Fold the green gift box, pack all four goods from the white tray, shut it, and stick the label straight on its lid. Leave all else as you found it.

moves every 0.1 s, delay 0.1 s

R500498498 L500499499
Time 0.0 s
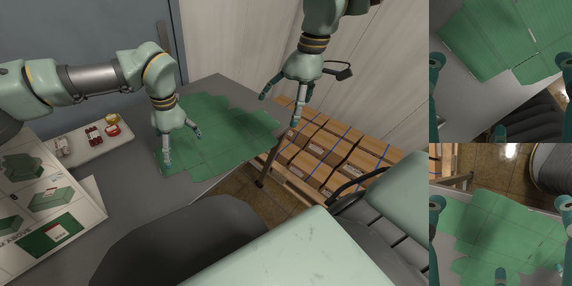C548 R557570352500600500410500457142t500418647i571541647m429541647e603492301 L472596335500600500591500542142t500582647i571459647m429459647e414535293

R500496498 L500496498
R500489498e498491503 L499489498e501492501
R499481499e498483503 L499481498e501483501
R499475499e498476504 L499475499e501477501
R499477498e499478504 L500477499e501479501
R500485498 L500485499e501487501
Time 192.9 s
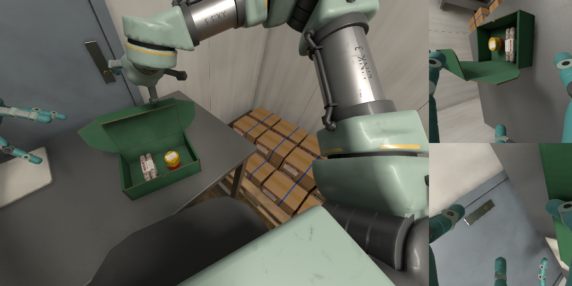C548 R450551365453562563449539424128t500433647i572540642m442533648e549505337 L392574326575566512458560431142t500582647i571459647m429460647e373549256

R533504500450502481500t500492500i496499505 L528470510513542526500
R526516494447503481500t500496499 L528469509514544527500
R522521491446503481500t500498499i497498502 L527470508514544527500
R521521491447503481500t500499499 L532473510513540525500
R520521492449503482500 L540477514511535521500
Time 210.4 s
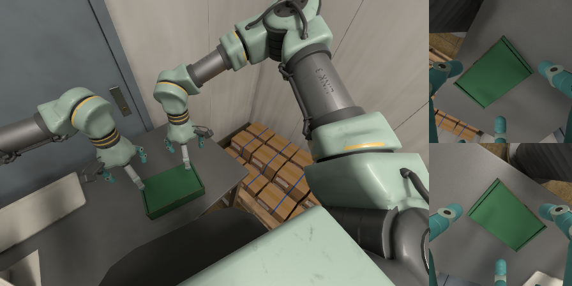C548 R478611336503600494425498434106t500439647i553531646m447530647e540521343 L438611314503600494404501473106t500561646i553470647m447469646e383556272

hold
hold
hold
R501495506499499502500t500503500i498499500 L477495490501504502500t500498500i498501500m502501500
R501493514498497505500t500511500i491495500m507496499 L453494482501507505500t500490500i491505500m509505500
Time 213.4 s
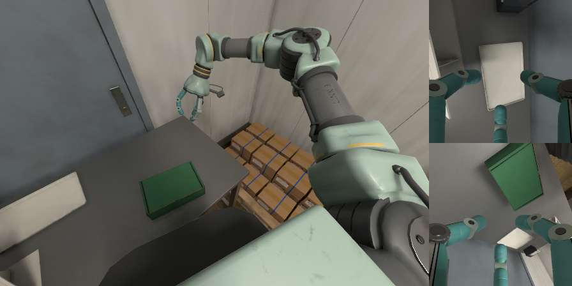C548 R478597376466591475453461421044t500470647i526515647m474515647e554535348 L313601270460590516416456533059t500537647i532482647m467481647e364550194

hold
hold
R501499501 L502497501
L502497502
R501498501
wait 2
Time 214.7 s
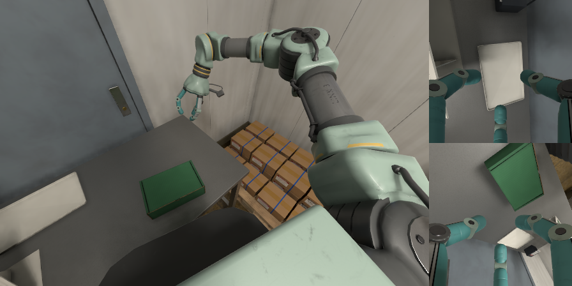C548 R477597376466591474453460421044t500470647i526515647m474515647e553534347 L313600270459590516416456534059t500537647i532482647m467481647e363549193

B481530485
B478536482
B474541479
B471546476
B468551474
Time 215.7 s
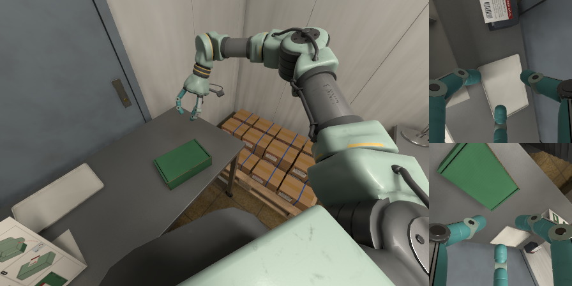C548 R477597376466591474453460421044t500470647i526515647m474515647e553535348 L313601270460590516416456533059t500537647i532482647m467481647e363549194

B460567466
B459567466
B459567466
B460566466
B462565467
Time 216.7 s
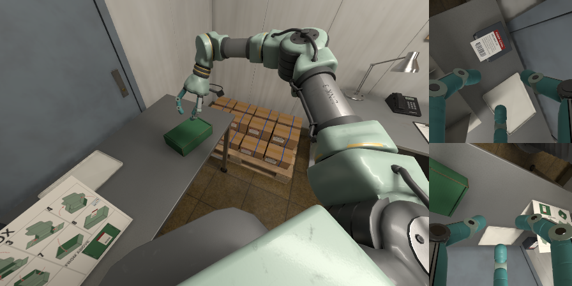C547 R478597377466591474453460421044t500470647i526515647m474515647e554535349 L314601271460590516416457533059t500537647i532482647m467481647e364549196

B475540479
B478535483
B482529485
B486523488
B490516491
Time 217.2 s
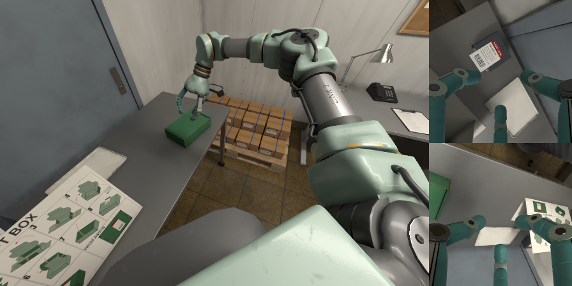C547 R478597377466591474453460421044t500470647i526515647m474515647e554535350 L314601271460590516416457533059t500537647i532482647m467481647e364549196

B494509495
hold
hold
hold
hold
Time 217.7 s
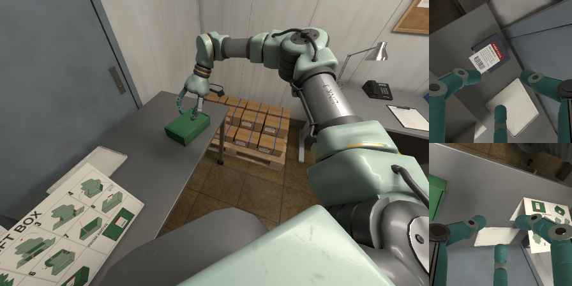C548 R478597377466590474453460421044t500470647i526515647m474515647e554535348 L314600271460590516416456534059t500537647i532482647m467481647e364549195

hold
hold
hold
hold
hold
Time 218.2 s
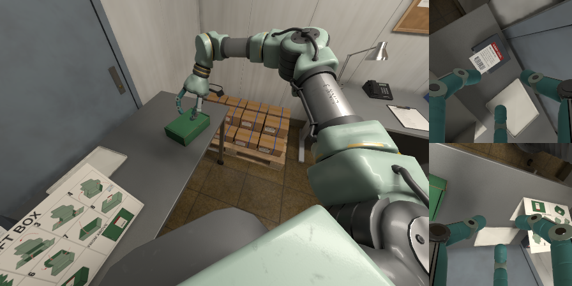C548 R477597376466591474453460421044t500470647i526515647m474515647e554535349 L313601271460590516416457533059t500537647i532482647m467481647e364549195

hold
hold
hold
hold
L503521499
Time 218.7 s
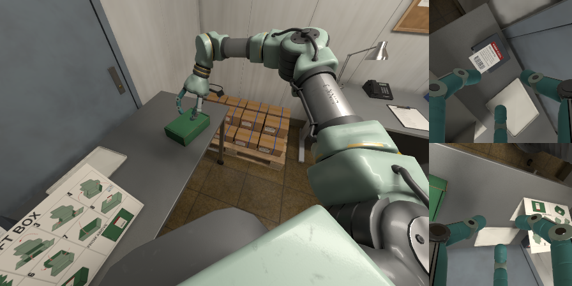C548 R477597376466591474453460421044t500470647i526515647m474515647e554535348 L313601271460590516416456533059t500537647i532482647m467481647e364549195

L505543500
L507563501
L507570501
L507572501
L507572500
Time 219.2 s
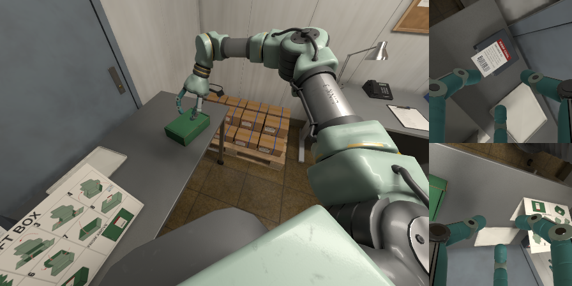C548 R477597376466591474453460421044t500470647i526515647m474515647e554535348 L315623271460590516416457533059t500537647i532482647m467481647e363555196

L506569500
L505565500
L503559500e498519525
L502553501e499519525
L501548501e500518525
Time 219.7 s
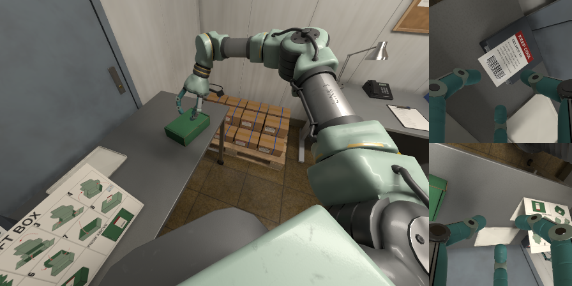C548 R477597376466591474453460421044t500470647i526515647m474515647e554535348 L316648272460590516416457533059t500537647i532482647m467481647e363562203

L500543500
L500530500
L501516499
hold
hold
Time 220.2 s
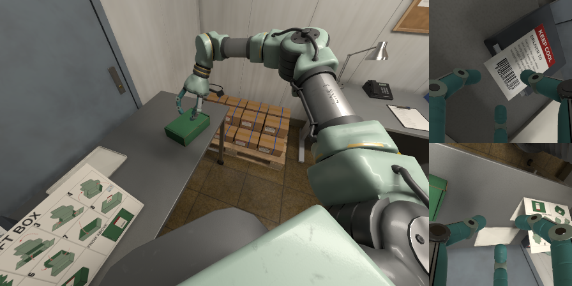C548 R478597376466591474453460421044t500470647i526515647m474515647e554535348 L316661272460590516416457533059t500537647i532482647m467481647e363567208

hold
hold
L499504501
L496510501500501501500
L495515502
L494515502
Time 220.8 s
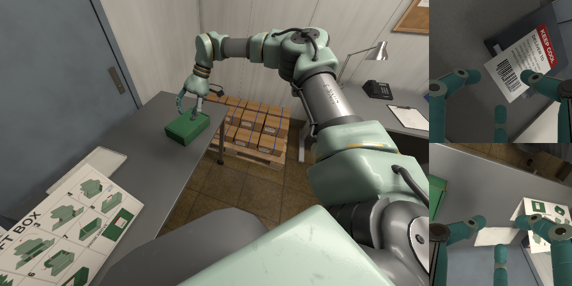C548 R477597376466591474453460421044t500470647i526515647m474515647e554535348 L315663272460590517417456534059t500537647i532482647m467481647e363569210

L496512502500500500500
L497508502
hold
hold
hold
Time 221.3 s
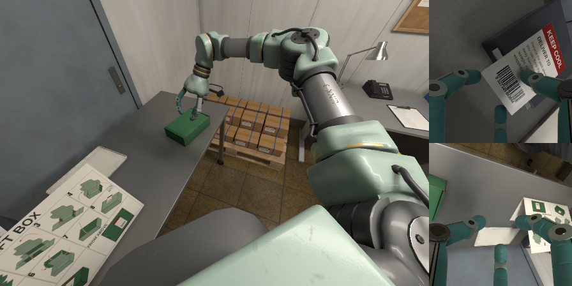C548 R477597376466591474453460421044t500470647i526515647m474515647e554535348 L313667273460590517417457534059t500537647i532482647m467481647e364571213

hold
L501497499t500495500i495502500m504502500
L501495499
Lt500495500i495502500m504502500
L502495499t500495500i496503500m504502500
Lt500495500i496503500m504503500
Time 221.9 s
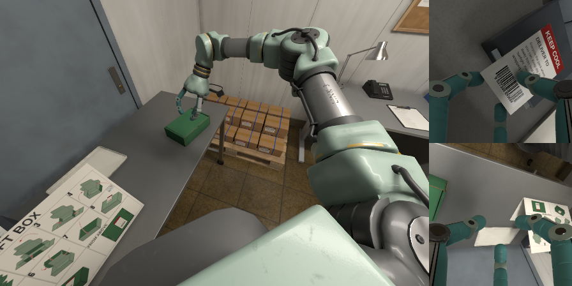C548 R477597376466591474453460421044t500470647i526515647m474515647e554535348 L313667273460590517417456534047t500531647i527484647m472484647e364571213

L502496500t500495500i496503500m504503500
L502496500t500495500i496503500m504502500
L502496500t500495500i496502500m504502500
L502496499t500495500i495502500m504502500
L502496499t500495500i495502500m504502500
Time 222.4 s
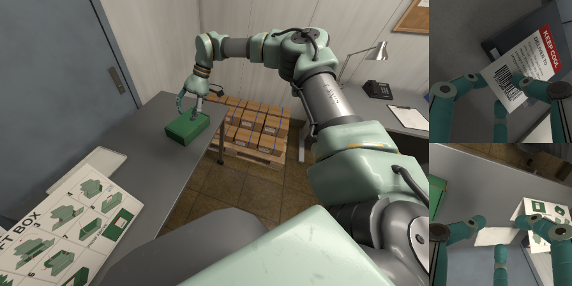C548 R477597376466591474453460421044t500470647i526515647m474515647e554535348 L313666273460590517417456534033t500523647i521488647m478487647e363570212

L502496499t500495500i495503500m504502500
L502496499t500495500i496503500m504503500
L501496499t500495500i495503500m504503500
L501496499t500494500i495503500m505503500
Lt500494500i499501500m505502500
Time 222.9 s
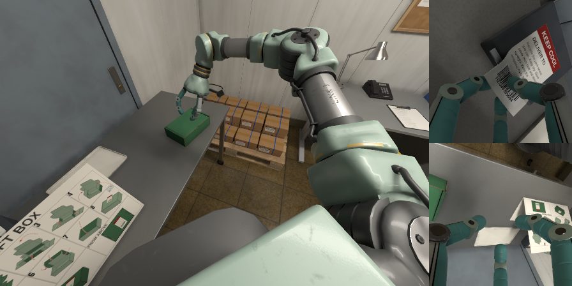C548 R477597376466591474453460421044t500470647i526515647m474515647e554535348 L313665273460590517417456534020t500518647i515491647m483491647e363570212

L502497499t500498499i498501499m501500499
L502497499t500493496i491506495m508505496
L502497499t500487493i483510490m515509491
L502496499t500483491i480512487m519511488
Lt500483491i486508491m513507492
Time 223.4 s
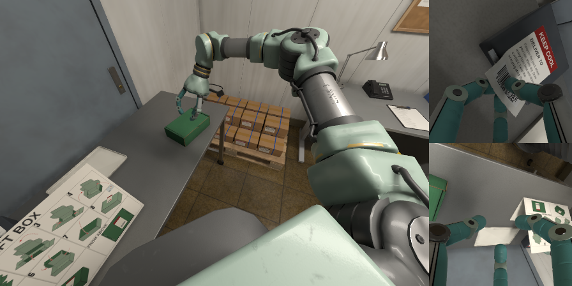C548 R477597376466591474453460421044t500470647i526515647m474515647e554535348 L312664273459590517417456534003t500514646i505497643m493496642e363569212

Lt500489495i493504496m506503497
Lt500493497i499501499m501500500
Lt500496498i501499501m498499501
hold
hold
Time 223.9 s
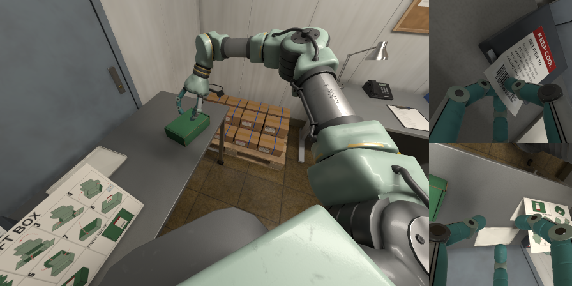C548 R478597376466591474453460421044t500470647i526515647m474515647e554535348 L313664273459590517417456534006t500515646i506496644m491495643e363569211

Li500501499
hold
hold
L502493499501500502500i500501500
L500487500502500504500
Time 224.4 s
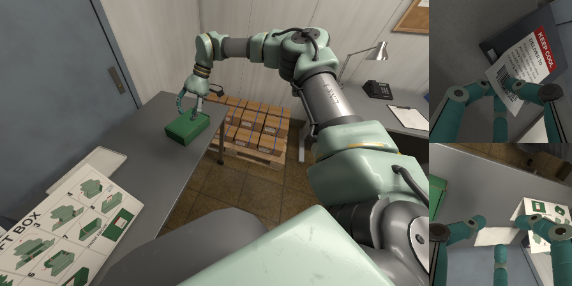C548 R478597376466591474453460421044t500470647i526515647m474515647e554535348 L313664273459590517417456534006t500515646i506495644m491495644e364569211

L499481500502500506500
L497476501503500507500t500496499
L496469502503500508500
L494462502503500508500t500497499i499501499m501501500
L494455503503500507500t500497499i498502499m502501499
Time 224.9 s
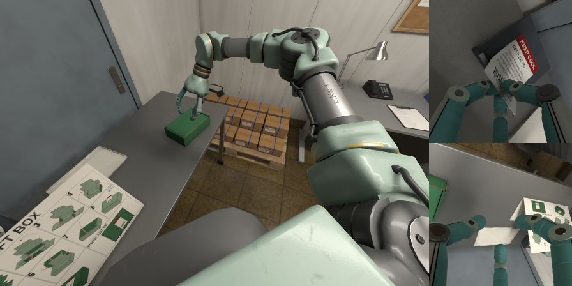C548 R478597376466591474453460421044t500470647i526515647m474515647e554535348 L311655274451585520421447532003t500510645i506496644m491495644e363566207

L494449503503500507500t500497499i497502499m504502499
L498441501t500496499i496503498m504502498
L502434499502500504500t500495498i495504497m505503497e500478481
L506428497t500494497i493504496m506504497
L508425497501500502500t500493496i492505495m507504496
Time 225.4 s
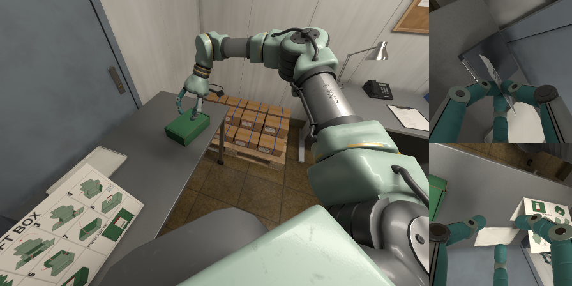C548 R477597376466591474453460421044t500470647i526515647m474515647e554535348 L309632274446581523425441531000t500509645i505496644m492496643e363558198

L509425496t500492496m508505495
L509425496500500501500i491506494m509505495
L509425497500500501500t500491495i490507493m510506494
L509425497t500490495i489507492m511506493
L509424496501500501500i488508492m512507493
